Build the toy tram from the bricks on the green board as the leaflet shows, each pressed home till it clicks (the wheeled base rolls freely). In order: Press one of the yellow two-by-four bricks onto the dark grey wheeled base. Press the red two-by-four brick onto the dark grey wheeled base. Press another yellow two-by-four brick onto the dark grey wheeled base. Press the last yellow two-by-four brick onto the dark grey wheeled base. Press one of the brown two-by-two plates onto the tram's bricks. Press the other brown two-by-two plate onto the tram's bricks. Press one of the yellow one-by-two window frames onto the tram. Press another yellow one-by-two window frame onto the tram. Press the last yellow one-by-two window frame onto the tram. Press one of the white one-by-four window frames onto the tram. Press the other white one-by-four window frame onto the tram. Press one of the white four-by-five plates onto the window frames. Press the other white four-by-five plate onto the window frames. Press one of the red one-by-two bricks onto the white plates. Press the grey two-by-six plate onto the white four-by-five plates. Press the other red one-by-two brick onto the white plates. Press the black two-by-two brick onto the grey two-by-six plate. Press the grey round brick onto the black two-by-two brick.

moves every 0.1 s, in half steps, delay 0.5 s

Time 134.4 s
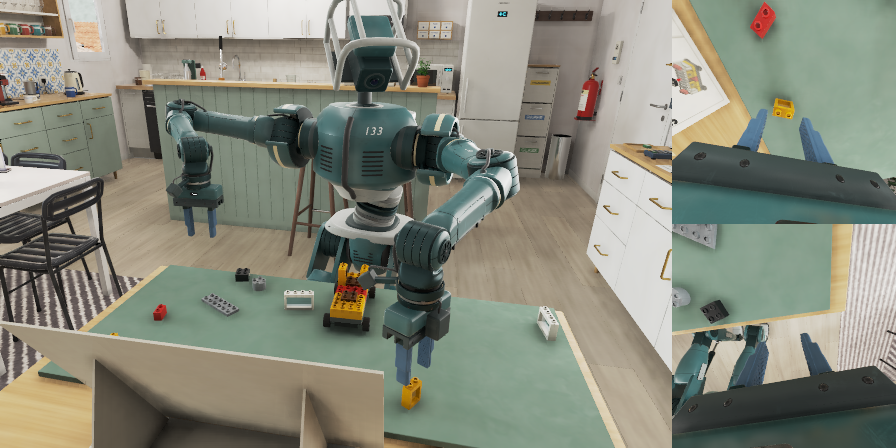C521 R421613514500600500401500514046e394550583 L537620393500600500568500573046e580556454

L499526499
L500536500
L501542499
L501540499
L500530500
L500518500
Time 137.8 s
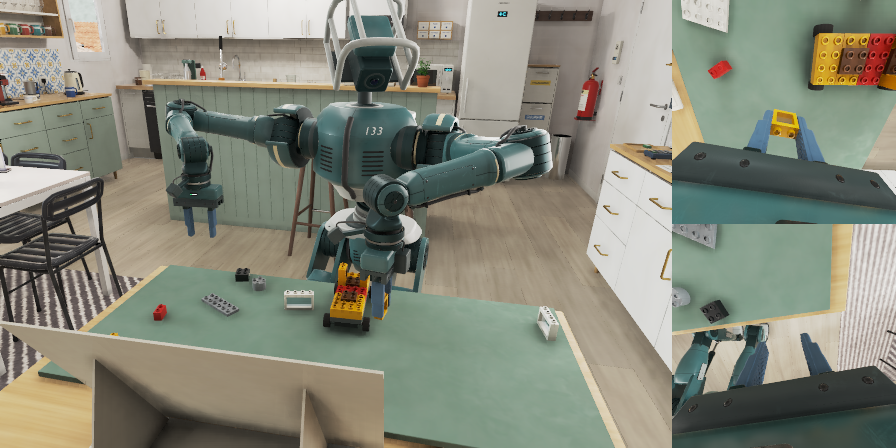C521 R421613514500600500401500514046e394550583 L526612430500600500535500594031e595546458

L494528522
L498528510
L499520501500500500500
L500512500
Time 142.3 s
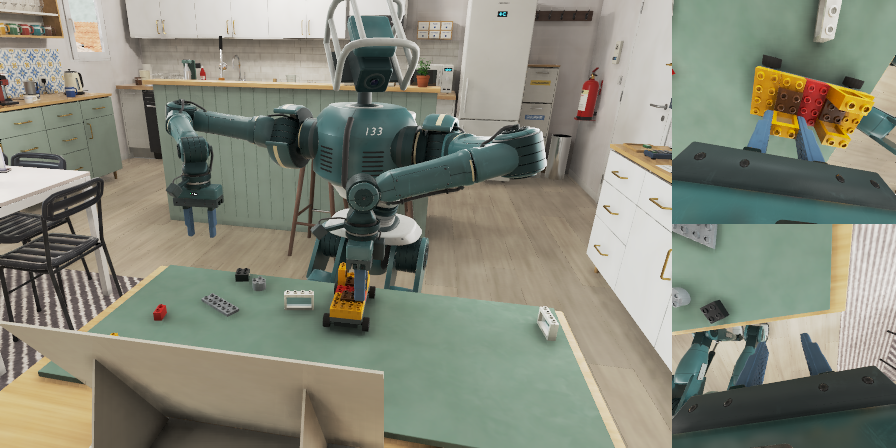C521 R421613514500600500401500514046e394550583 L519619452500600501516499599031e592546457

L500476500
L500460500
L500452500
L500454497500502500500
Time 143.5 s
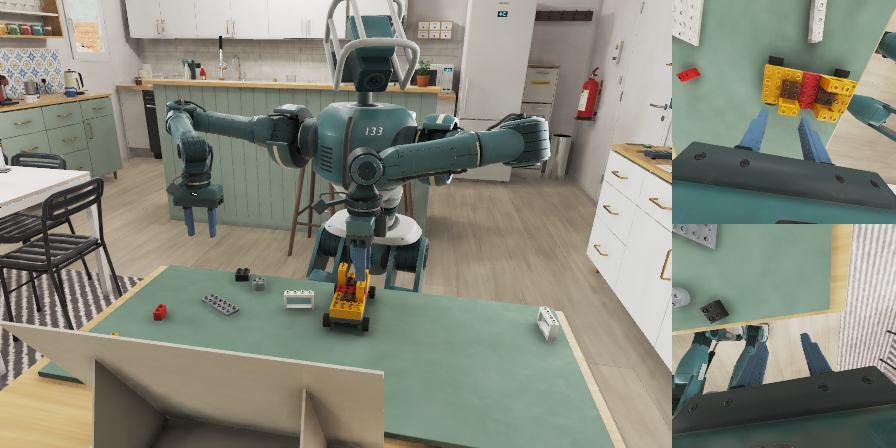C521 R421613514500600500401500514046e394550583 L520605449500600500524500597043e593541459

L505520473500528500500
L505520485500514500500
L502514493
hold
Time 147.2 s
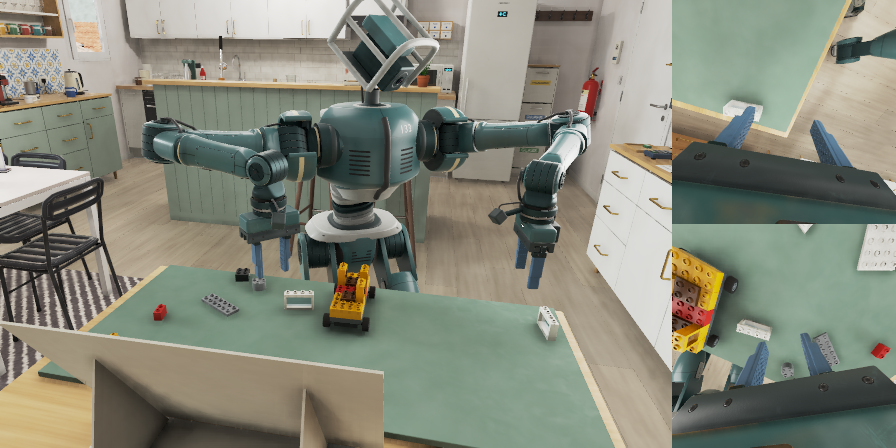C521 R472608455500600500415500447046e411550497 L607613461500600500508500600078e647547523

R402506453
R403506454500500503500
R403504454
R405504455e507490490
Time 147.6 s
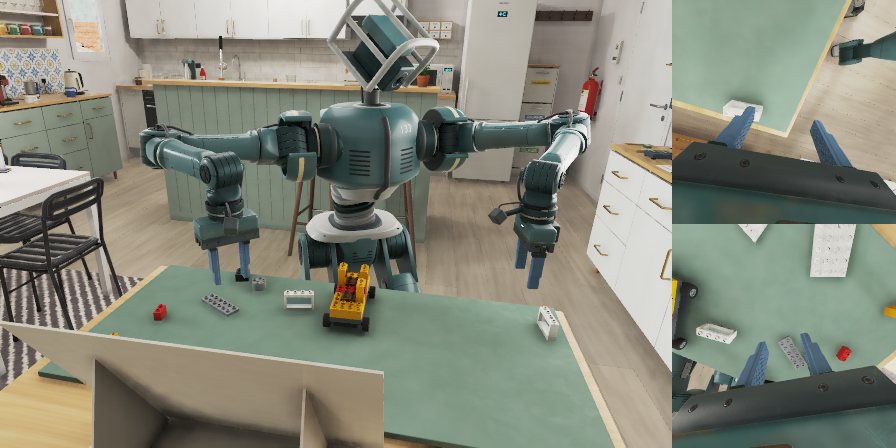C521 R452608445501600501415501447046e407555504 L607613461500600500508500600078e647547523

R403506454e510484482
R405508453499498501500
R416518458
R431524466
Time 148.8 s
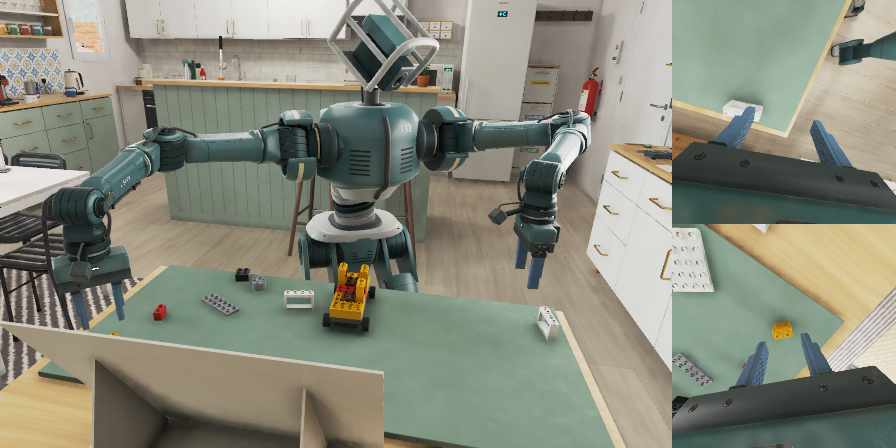C521 R402617422501600501415501447046e411554495 L607613461500600500508500600078e647547523

hold
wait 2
R501504501
R501508501
R503516503500502500500
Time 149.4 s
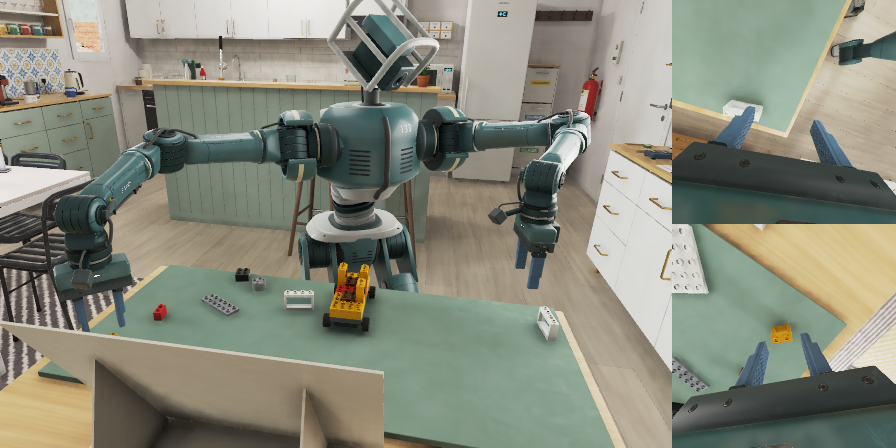C521 R403620422500600500415500447046e412555495 L607613461500600500508500600078e647547523

R504522504
R503528503
R500532500
R500534500
R500532500
R500522500
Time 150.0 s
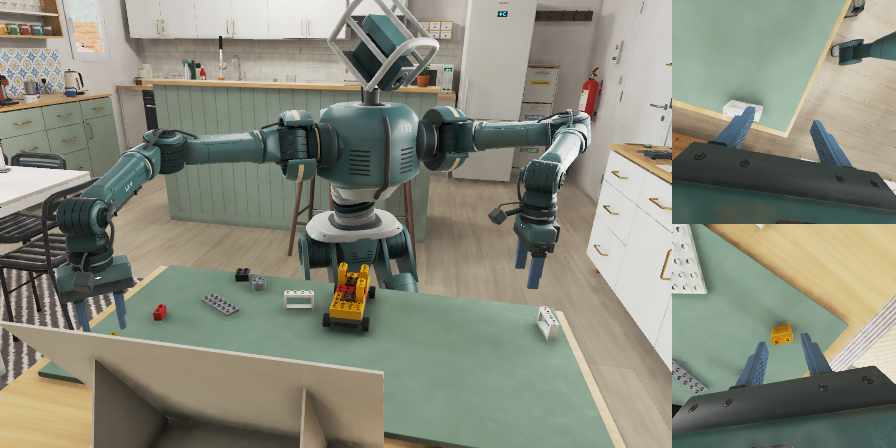C521 R403621422500600500415500447046e411556495 L607613461500600500508500600078e647547523

R500514500
hold
hold
R500500500500500500474
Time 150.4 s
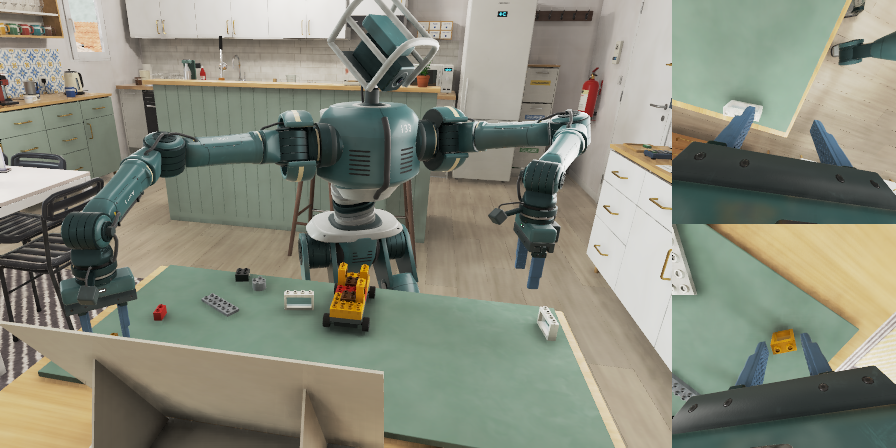C521 R403628422500600500415500448046e412557495 L607613461500600500508500600078e647547523

hold
hold
hold
hold
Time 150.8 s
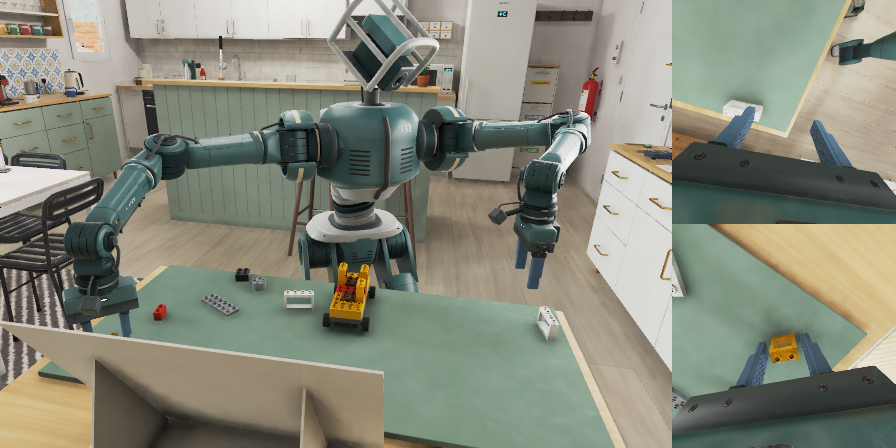C521 R403631422500600500415500448046e412558494 L607613461500600500508500600078e647547523

hold
R500490500
R501480501
R515468505
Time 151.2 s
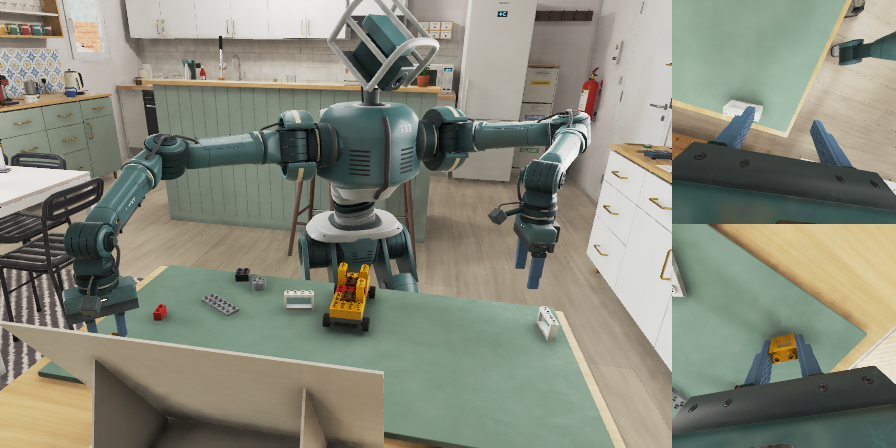C521 R403631422500600500415500448031e412558494 L607613461500600500508500600078e647547523

R535460511500498500500
R560460517500492500500
R583466523500486500500
R597474529500480500500
R604478531501474499500
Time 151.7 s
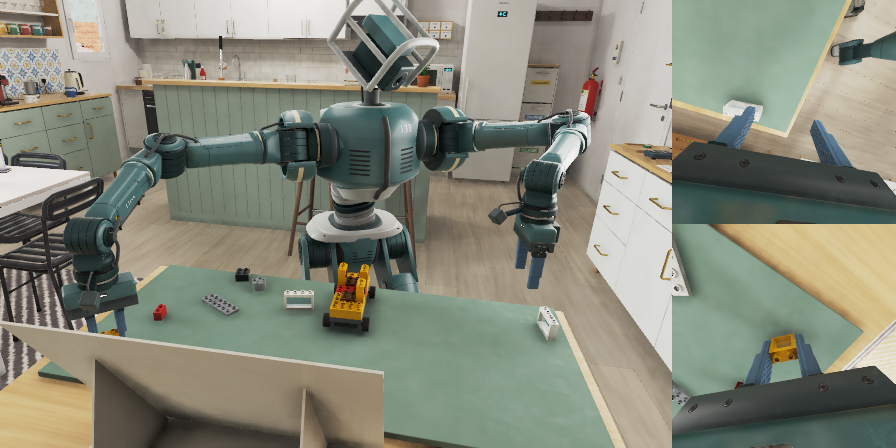C521 R404629422500600500415500448031e412558495 L607613461500600500508500600078e647547523

R605480532501472499500
R608482532501470499500
R608482532501470499500
R608482532501470499500e513484479
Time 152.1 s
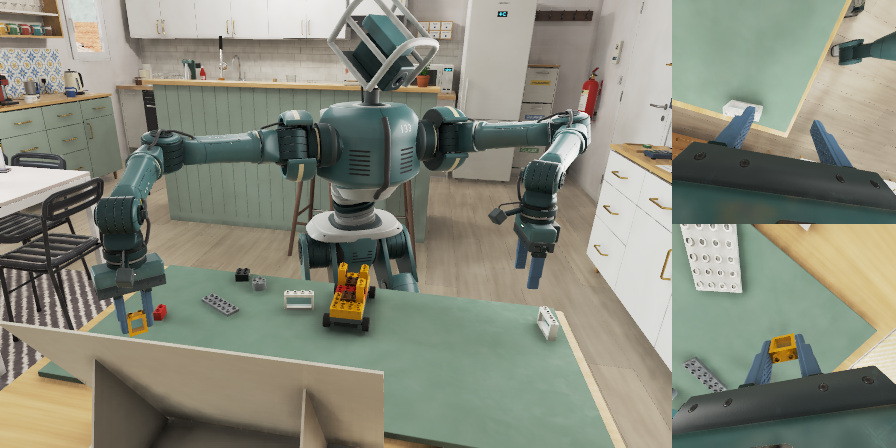C521 R418621426499600500419499441031e409557500 L607613461500600500508499600078e647547523

R605482532501470499500e516478476
R605482532501470499500
R608482532501470499500
R607482531501470499500
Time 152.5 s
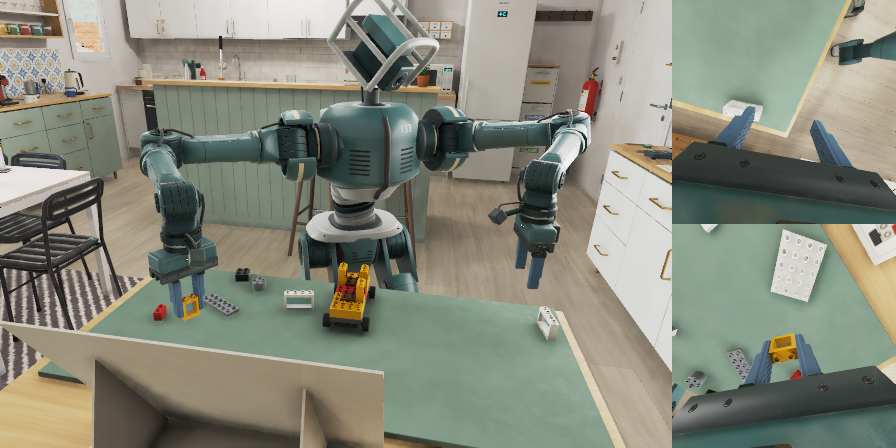C521 R440617433499600500433499426031e408557501 L607613461500600501508499600078e647547523

R607482531501470499500
R605482532501470499500
R605484532501474499500e551468452
R603488532499476499500e561468450
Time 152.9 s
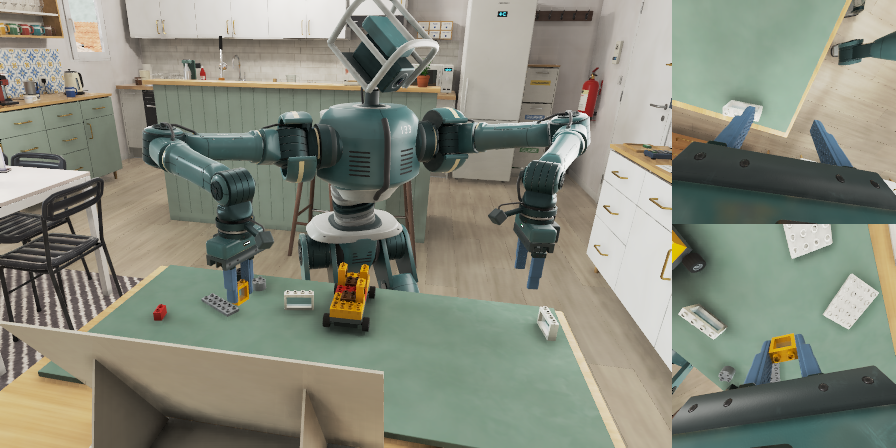C521 R463612440499600500451499413031e411553496 L607613461500600500508500600078e647547523

R591496526499482499500e558476456
R576506522501490499500e553486463
R551520515501496499500
R529530511
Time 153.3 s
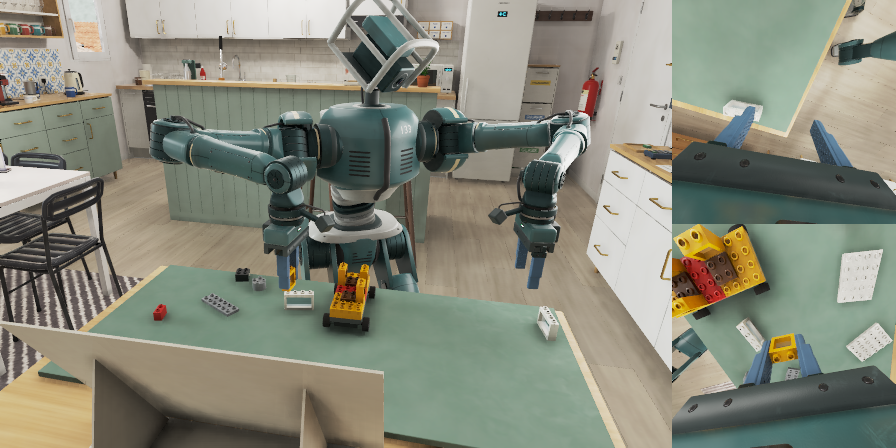C521 R486609447499600500472500404031e420548486 L607613461500600500508500600078e647547523

R513530505
R503524500
R500514500
hold
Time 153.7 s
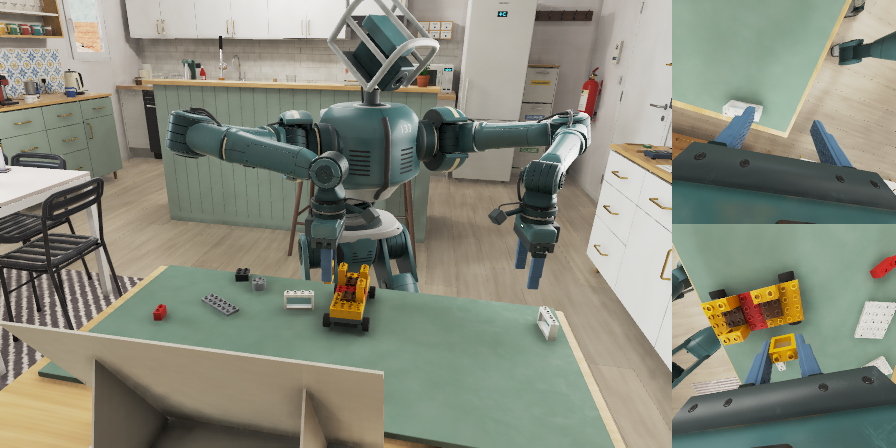C521 R504608452500600500482500402031e433542476 L607613461500600501508499600078e647547523

hold
hold
hold
hold
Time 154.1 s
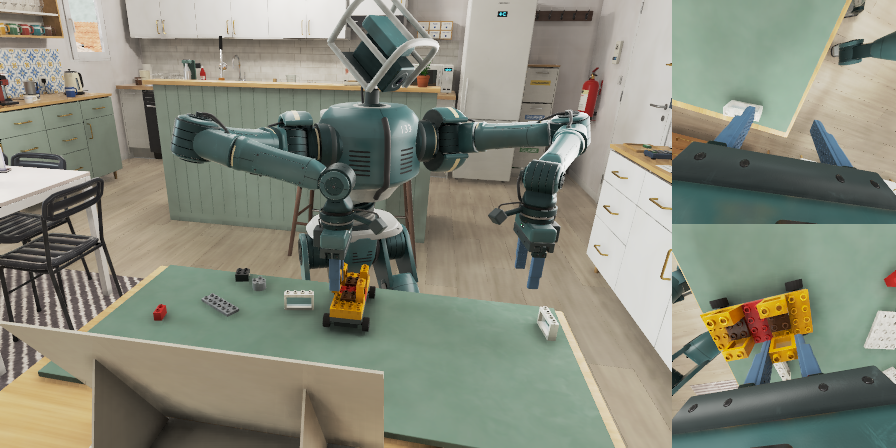C521 R506614453500600500483500402031e436544473 L607613461500600500508500600078e647547523

hold
R500502500
R500506500
R499508501
R500508503
R501508501
R500508500
R500508500
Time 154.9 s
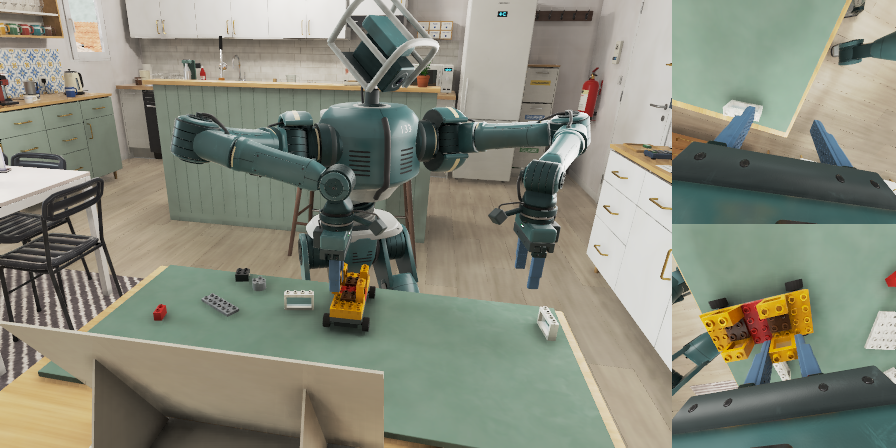C521 R506615453500600500483500402031e436544473 L607613461500600500508500600078e647547523

R500506500
R504504499
R507502499
R506502500
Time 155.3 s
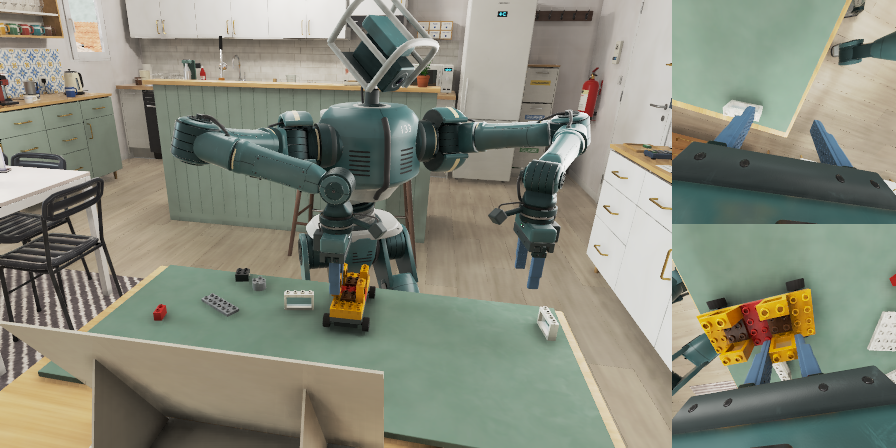C521 R506616453500600500483500402031e436545473 L607613461500600500508500600078e647547523

R503504500500498500500
R500504500
R500506500500500500500
R500510500
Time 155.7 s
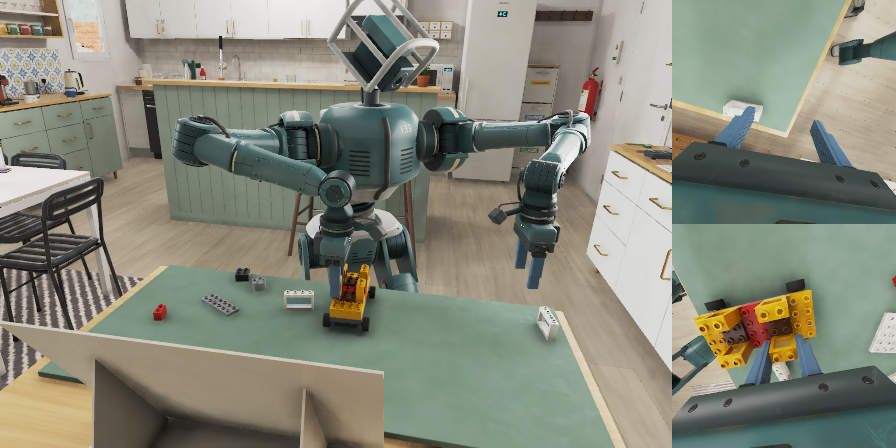C521 R507618453500600500482500402031e437545473 L607613461500600500508500600078e647547523

R500514500
R500514500
R500516500
R500518500
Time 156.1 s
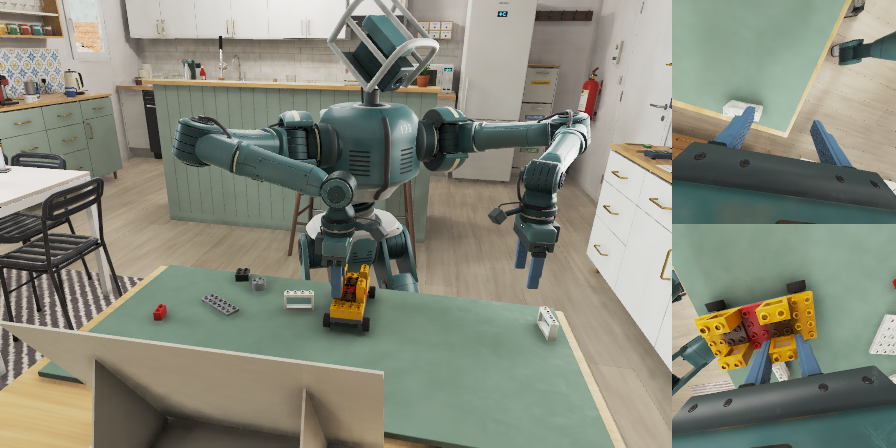C521 R507618453499600500483500401031e437546472 L607613461500600500508500600078e647547523

hold
R499512501
R499506501
R500504500
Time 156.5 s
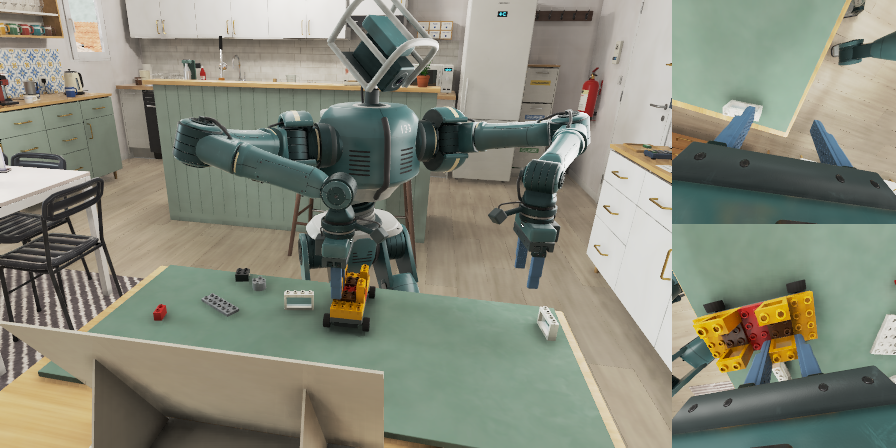C521 R507619453499600500483500401031e438546472 L607613461500600500508500600078e647547523

R500502500
R500500500
hold
hold
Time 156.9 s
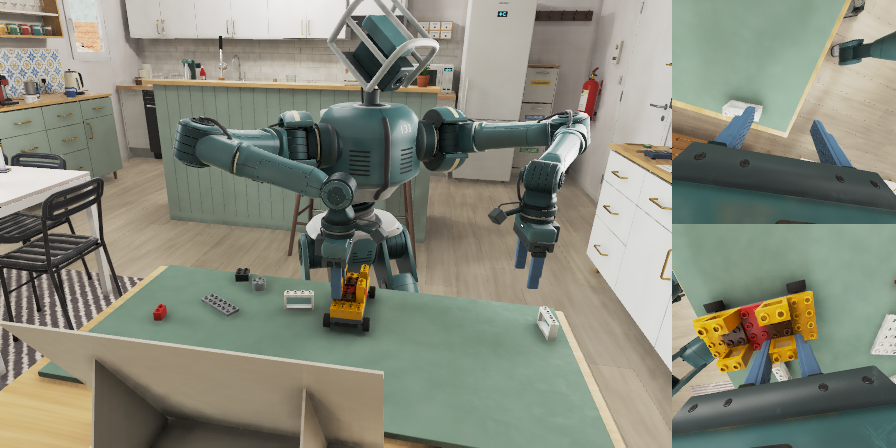C521 R507619453499600500483500401031e438546472 L607613461500600500508500600078e647547523

hold
R500500500500500500512
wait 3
R500496500 L500496497
R500488500 L500490494
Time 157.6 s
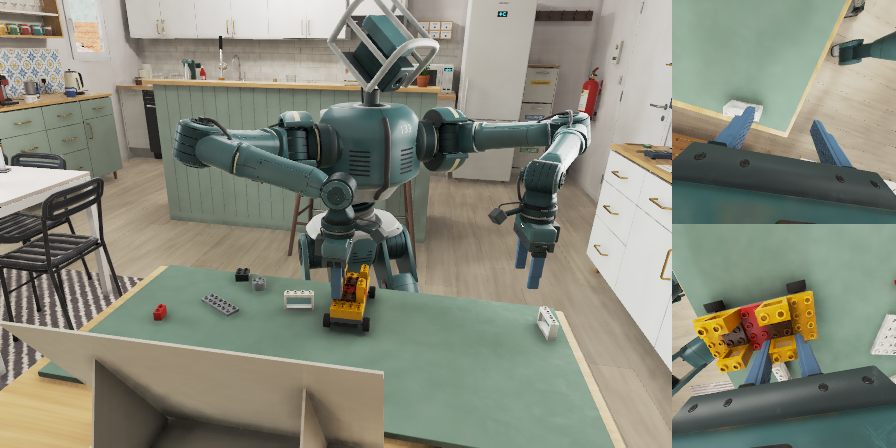C521 R507619453499600500483500401031e437546472 L607613461500600500508500600078e647547523

R500472500 L506488480
R500456500 L512492461
R497452497500502500500 L515502444
R492456494e491478511 L517514431
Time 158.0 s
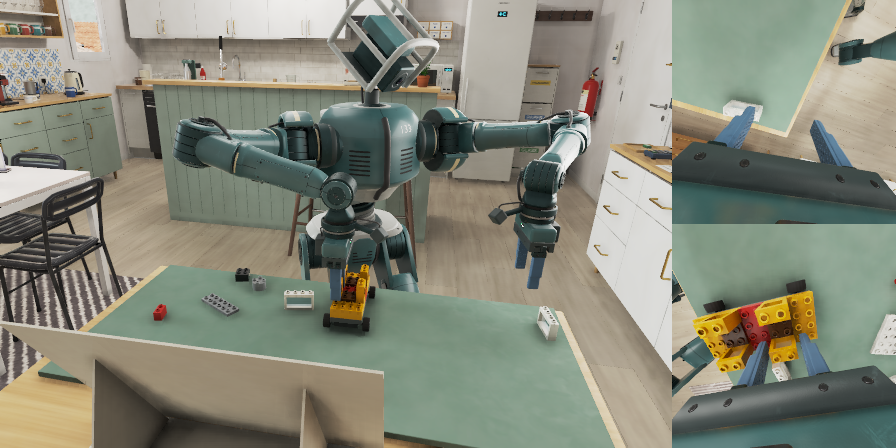C521 R507619453499600500483500401043e437546472 L607613461500600500508500600078e647547523

R482466490500508500500 L517526437
R468480484500518500500 L514534456
R454490475501532501535 L508534476497500500500
R444498470500548500500 L502528490
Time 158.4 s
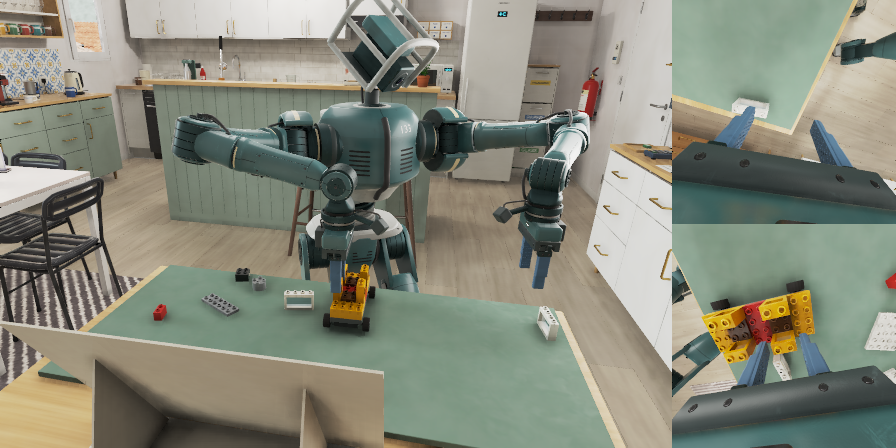C521 R507613453499600500483500401043e437544473 L608611457500600500508500600078e645547521

R440504469500558500500 L501518499
R437510466500564500500 L500508500
R436514465500568500500
R434514466500568500500e473510523
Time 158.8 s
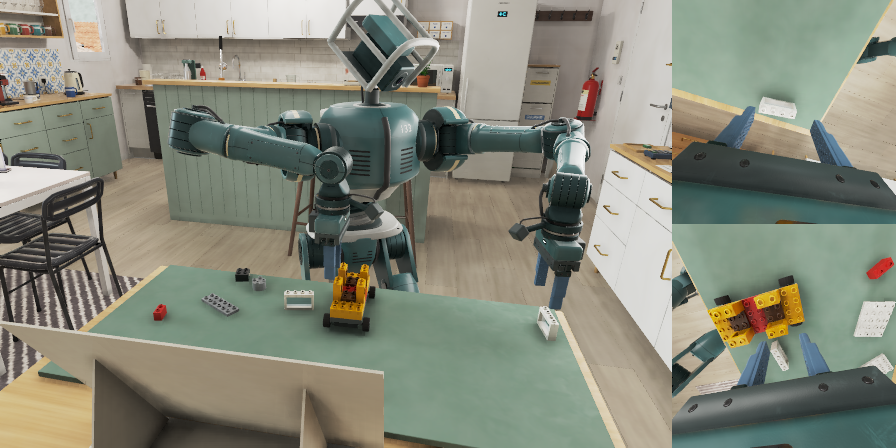C521 R503606451500600500476500403043e434541476 L612616445500600501508499600078e639551513

R434514466499568501500e477506522
R436514465499566501500
R436514465499564501500
R438514467500560500500
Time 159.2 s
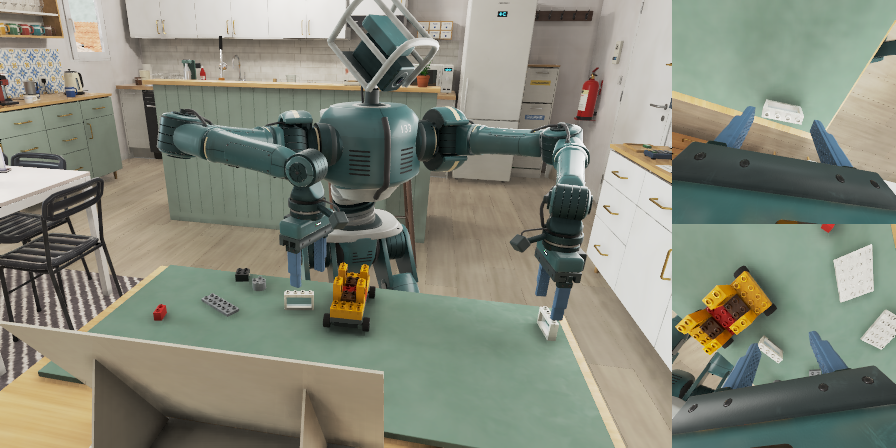C521 R491606444500600500440500420072e426544481 L612620443500600500508500600078e638553512

R445512472500548500500
R451510475500534500500
R461508479499520501500
R472506485
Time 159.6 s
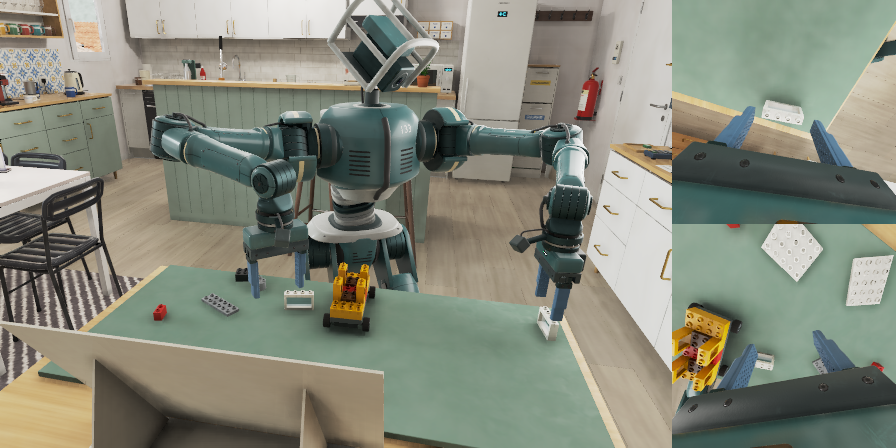C521 R477609437500600500409500459078e421546486 L612620443500600500508500600078e638553512

R483504491
R493502496500500500500
hold
hold
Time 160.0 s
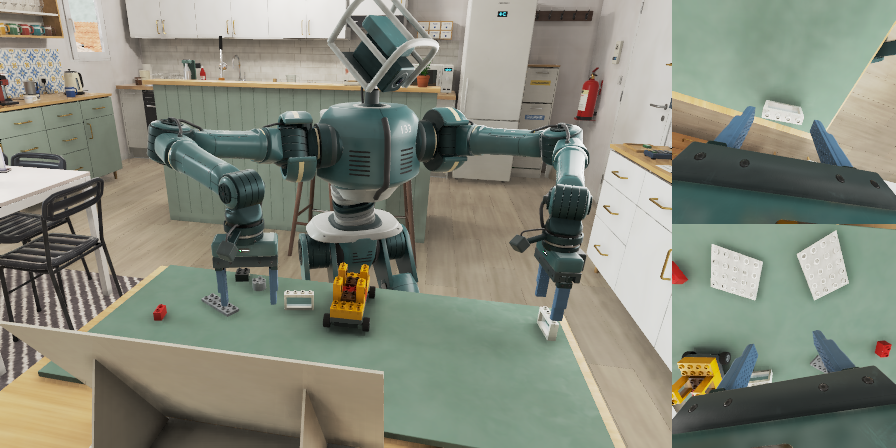C521 R465612431500600500400500495078e418549488 L612620443500600500508500600078e638553512

L500506500
L500514500
L501528501
L503540500
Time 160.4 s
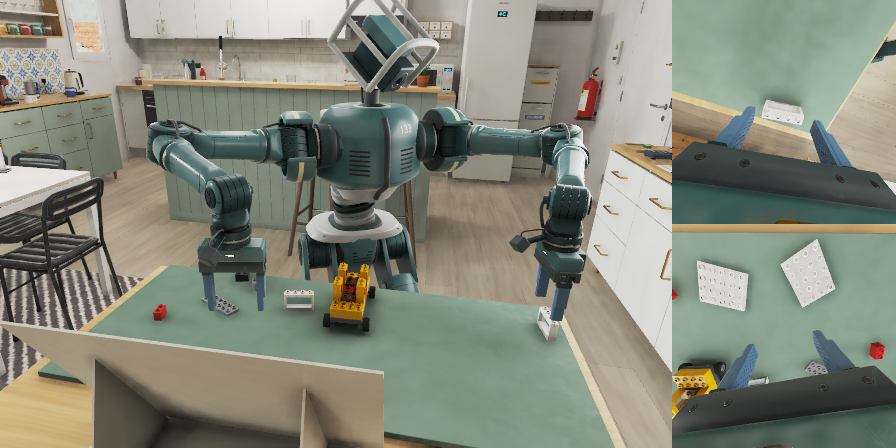C521 R461613429500600500400500499078e417550489 L612620443500600500508500600078e638553512

L501544499
L500542500
L500532500
L500520500
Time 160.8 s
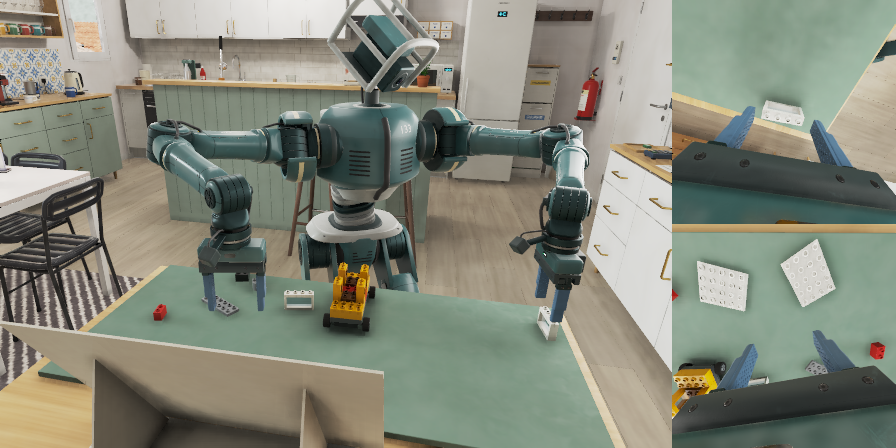C521 R461613429500600500400500499078e417550489 L612621443500600500508500600078e638554512

L500510500
hold
hold
L500498500501500499474
